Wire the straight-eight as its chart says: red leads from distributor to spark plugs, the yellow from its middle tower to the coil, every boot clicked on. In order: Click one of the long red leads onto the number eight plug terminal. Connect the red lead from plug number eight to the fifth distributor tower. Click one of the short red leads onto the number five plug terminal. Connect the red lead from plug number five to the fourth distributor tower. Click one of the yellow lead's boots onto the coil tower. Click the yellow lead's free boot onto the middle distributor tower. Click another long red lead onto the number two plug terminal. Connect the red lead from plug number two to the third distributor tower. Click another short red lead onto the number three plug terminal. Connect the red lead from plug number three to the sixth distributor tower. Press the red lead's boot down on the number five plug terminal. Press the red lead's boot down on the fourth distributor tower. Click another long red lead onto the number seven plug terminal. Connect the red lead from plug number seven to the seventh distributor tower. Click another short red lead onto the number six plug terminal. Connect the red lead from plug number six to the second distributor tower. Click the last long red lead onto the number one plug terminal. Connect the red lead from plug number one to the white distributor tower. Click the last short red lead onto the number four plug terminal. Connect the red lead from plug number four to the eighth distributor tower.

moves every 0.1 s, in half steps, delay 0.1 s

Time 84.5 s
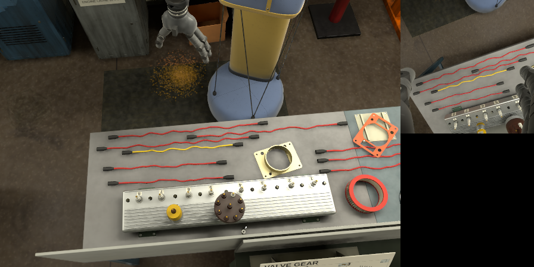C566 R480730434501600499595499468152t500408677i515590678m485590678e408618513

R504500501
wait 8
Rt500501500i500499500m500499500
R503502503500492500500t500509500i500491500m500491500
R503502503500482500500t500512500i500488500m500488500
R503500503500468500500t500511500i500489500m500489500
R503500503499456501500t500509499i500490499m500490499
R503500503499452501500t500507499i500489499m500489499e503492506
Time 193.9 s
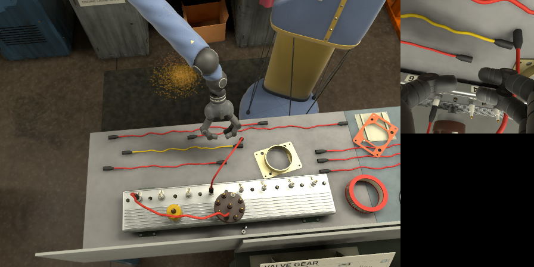C566 R515806382506590456597504522026t500475659i515524660m485524660e429696493

R571530523534500513500
R569540529536500512500
R563544532534500510500
R545538528526500508500
R525526521516500504500
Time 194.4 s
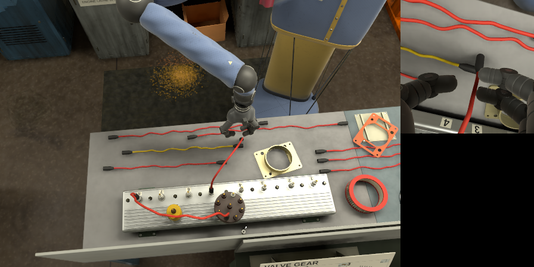C566 R533816390497599484597507525026t500475659i515524660m485524660e445692455

R509512514
R502504507503500500500
hold
hold
hold
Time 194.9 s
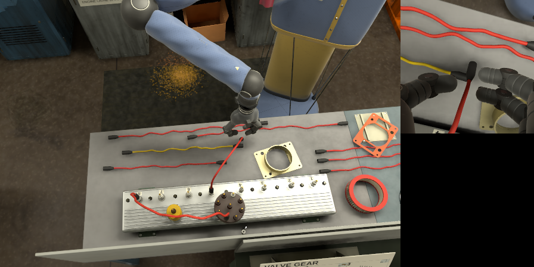C566 R535819392496599489597506525026t500475659i515524660m485524660e449693448

hold
R502504504500506503500
R504510504500512506500
R507516504502518507500e533500454
R507520507502522510500e544486442
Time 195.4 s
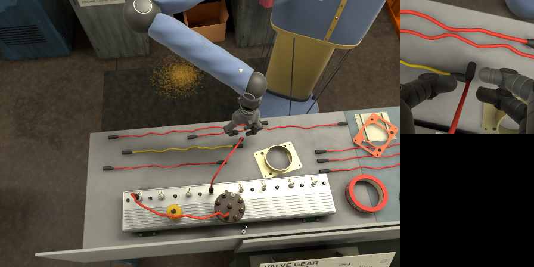C566 R536820392493599490598509519026t500475659i515524660m485524660e451694445

R509520505500524511500e555480433
R509520505499524513500e556492435
R507520507497524511500e552504442
R507522510499524510500e554494443
R509520508497524511500e566484436
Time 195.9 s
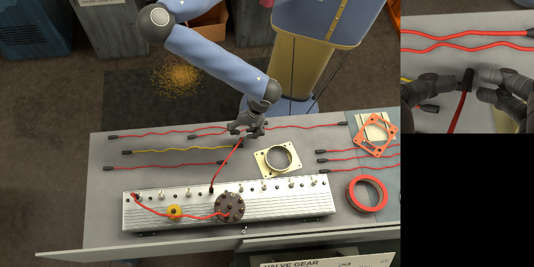C566 R538826393481598493598519496026t500475659i515524660m485524660e463690430

R507520507497524511500e563498442
R507518504497522511500e550510453
R503516503497516509500e551500458
R494514497499510504500e539486471
R487506490500504503500e524488484
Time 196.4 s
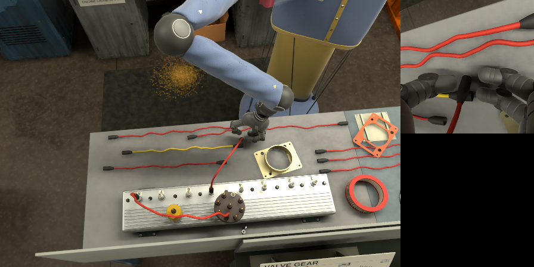C566 R540831394471596496593527477026t500475659i515524660m485524660e478687417

R487506490e510500493
R487506490e497506500
Re497508500
R497500500
hold
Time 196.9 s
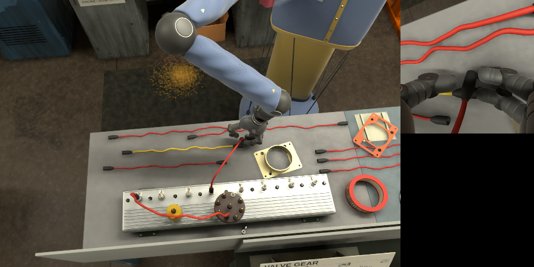C566 R537833391470595496593528476026t500475659i515524660m485524660e479685416

hold
hold
hold
Rt500505500i500495500m500495500
R500500503499500499500
Rt500505500m500495500
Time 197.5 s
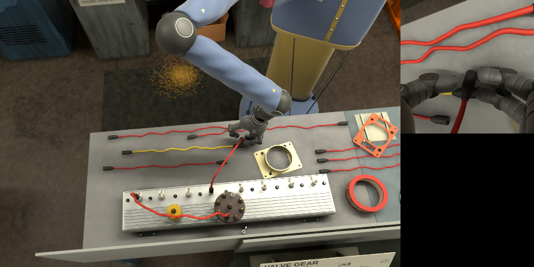C566 R537832391470595496593528476022t500477659i515522660m485522660e479685416

Rt500503500i500495500m500495500
Rt500503500i500495500m500495500
Rt500503500m500495500
Rt500504500i500495501m500495500
Rt500498499i500495500m500500499
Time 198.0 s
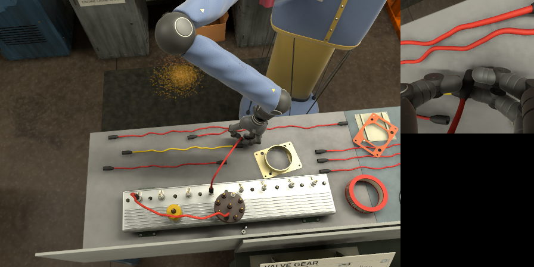C566 R537832391471596496593527476011t500482659i515515660m485515661e479685416

Rt500498499i500495500m500501499
Ri500495500
Rt500501500i500500499m500499500
Rt500510496i500495497m500492497
Rt500518490i500489493m500485493
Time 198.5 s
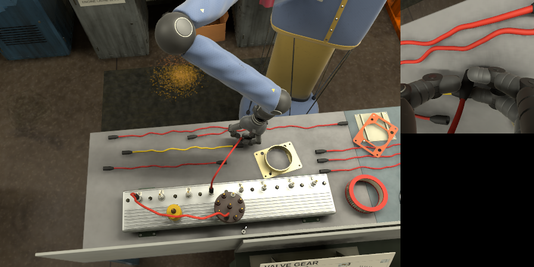C566 R537832391471596496593527476009t500481659i515510660m485516660e479685416

Rt500523485i500484490m500481489
R500498503t500519487m500480488
R500494503t500519488i500491496m500476487
R499490504t500516491i500494498m500478488
R499488504t500513493i500497499m500480490
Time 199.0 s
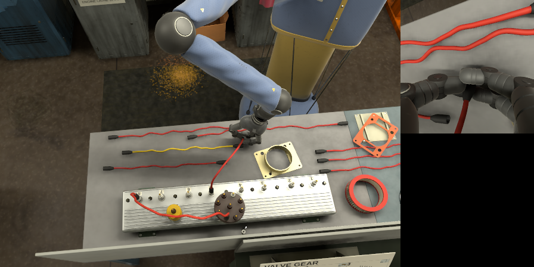C566 R537832391471596496593527476000t500487657i515499654m485517661e479684416

R499486501t500509495i500500499m500483491
R499482501t500507497i500502501m500485493
R500472503
R500466503
R500470503t500508496m500484492e501480501
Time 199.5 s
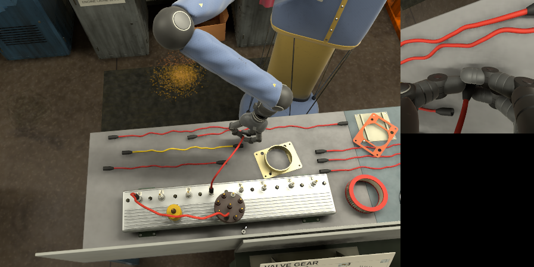C566 R537826391471596496593527476000t500486658i515501656m485517661e478681418

R499478501e504486498
Rt500510495i500498499m500482491
R500498503i500497499
Rt500511494m500482490
Rm500481490
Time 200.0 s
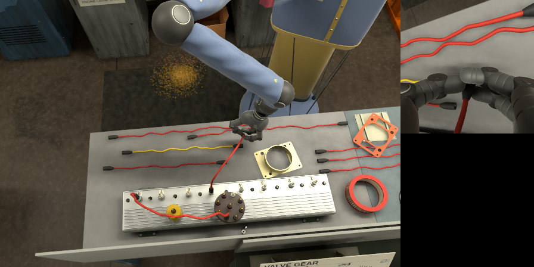C566 R537822391471596496593527476000t500486658i515500656m485516662e478676419

R499498501500502500500t500512493i500497498m500481489
R504494493499506501500
R512486478496510502500t500513493i500497498m500480489
R521476457492516506500
R529466440487522507500m500480488e578466453
